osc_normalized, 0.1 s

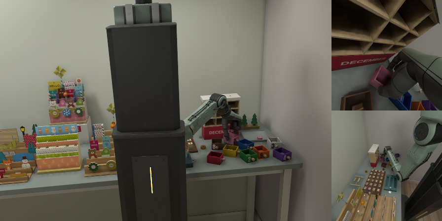R 425 -401 46, -6 -6 -100, 72 -69 0, 32, tips 19 21 148, 19 91 150, 8 54 75, -13 52 67. Base. Camera -1219 -98 781, 94 3 -33, 1 -100 -5

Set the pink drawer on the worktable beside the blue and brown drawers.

[-0.006, 0.002, -0.020, 0.000, 0.000, 0.000, 0.70, 0.000, 0.000, 0.000, 0.000, 0.000, 0.000, 0.000, 0.000, 0.000, 0.000, 0.000, 0.000, 0.000, 0.000, 0.000]
